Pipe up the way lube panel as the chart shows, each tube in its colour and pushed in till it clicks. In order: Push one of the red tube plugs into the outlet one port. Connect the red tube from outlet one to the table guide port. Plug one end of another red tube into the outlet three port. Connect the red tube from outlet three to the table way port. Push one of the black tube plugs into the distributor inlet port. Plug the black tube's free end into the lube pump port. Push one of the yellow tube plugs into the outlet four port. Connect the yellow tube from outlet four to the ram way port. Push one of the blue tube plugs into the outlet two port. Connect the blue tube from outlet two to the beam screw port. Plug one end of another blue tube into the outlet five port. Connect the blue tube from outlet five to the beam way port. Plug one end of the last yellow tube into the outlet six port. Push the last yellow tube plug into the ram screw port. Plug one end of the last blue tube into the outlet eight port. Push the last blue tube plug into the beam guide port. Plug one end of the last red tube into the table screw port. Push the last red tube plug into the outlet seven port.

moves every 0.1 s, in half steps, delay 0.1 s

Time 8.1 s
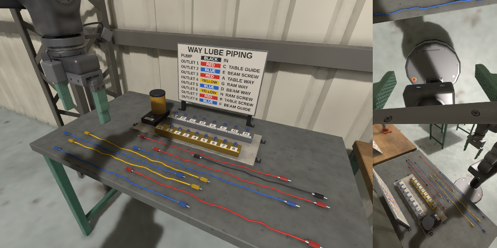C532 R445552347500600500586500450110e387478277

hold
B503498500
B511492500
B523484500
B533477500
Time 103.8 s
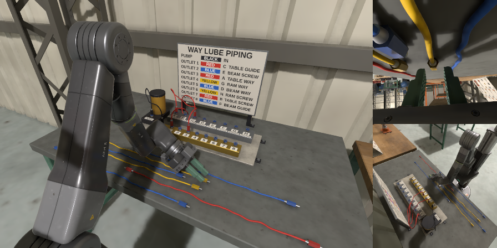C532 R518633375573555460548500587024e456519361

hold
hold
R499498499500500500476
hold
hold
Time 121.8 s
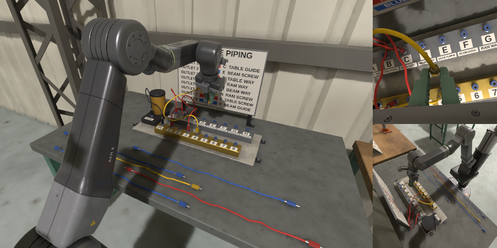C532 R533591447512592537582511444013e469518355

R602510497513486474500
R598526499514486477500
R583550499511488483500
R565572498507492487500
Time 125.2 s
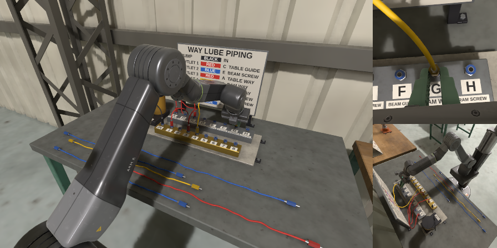C532 R561622447526583550589499455013e485531362

R499526499
R499530499
R500500500500500500500
R500500500497500503500
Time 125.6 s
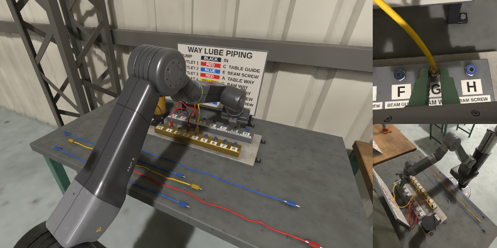C532 R561622447527582551590499455013e485531362

hold
hold
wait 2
R499498499499502501500
R497496500
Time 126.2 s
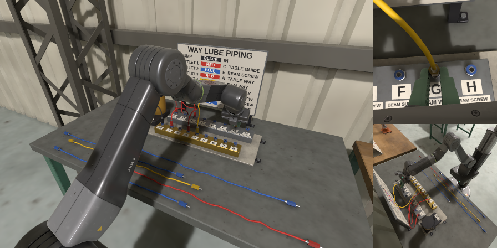C532 R561622447525583550590500455013e485531362

R499494499
hold
hold
R499494499500498500511
hold
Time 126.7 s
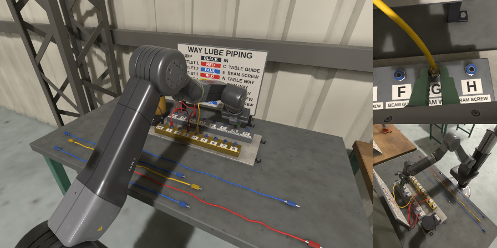C532 R561622447525583549589500455013e485531362

hold
hold
hold
hold
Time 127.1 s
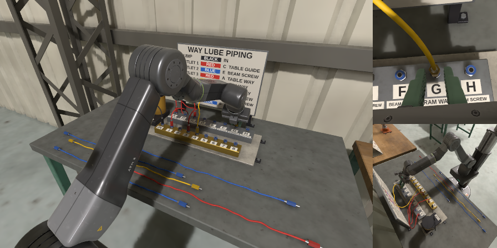C532 R561621447525583549590500456024e485531361

R494486492
R490458482
R487432476500502500500
R488420480499502501500
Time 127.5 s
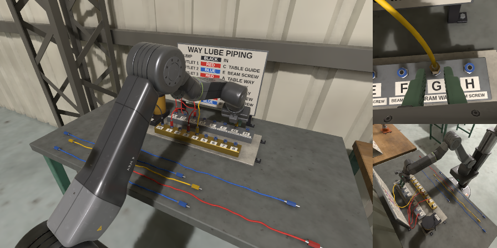C532 R560617445525583549590500456024e483528359

R488418486496506507500
R488420489495512517500
R477428489495518523500
R457442487494522527500
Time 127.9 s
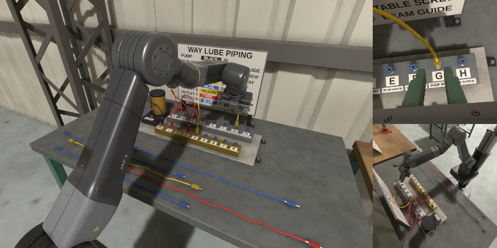C532 R557598442521587546586506449024e479521353

R437456485492522528500
R429472482491522530500
R426484482491522530500
R423494482491522530500
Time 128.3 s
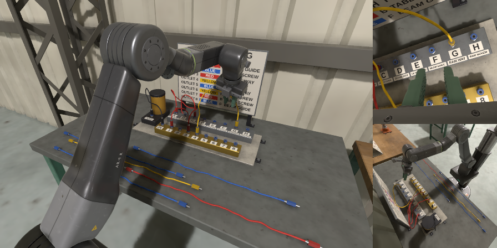C532 R546590439510592539575518436024e475518351

R420500482491522530520
R422502481491522530500
R423502482492522528500
R423502482492522528500
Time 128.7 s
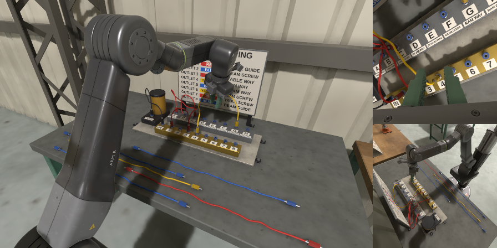C532 R527590435494595531555529422030e469514348

R423502482491522530500
R423500482492522531500
R422502481492522531500
R423502479491522530500
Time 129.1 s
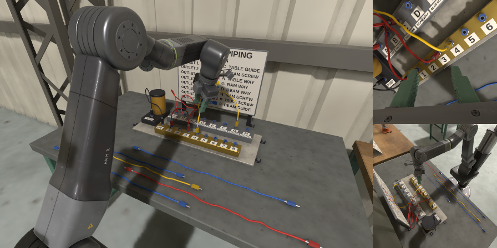C532 R512591432480594529536534413044e466512346

R425502481491522530500
R423500482492522528500
R423500482492522528500
R422502481491522530500
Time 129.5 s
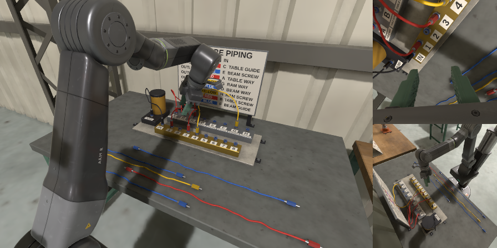C532 R493591427463589528510534406044e461508341

R425502481492522531500
R425504481494522530500
R425506481492522528500
R425512481491522530500
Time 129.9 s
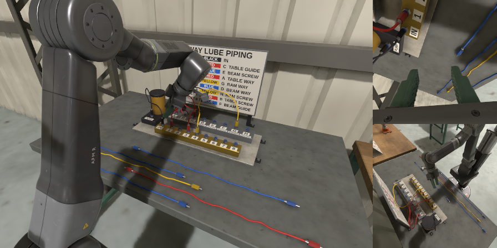C532 R479592424450581530490529405044e458506337

R426520482491522530500
R432530482492522528500
R439540483492522528500
R447552486494522530500
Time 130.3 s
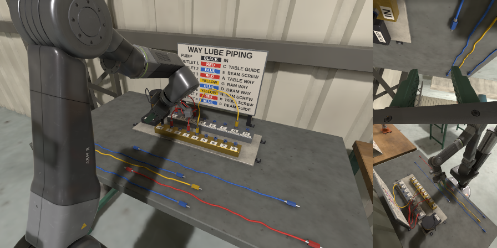C532 R463597421439571534468518407044e455504334

R457562487492522528500
R469568489492520526500
R479564493495516520500
R487554496497510511500
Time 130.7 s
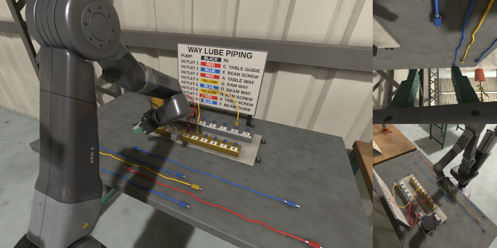C532 R453612418431558542450502414044e459508342

R491534495
R496514496
R497502497500500500500
hold
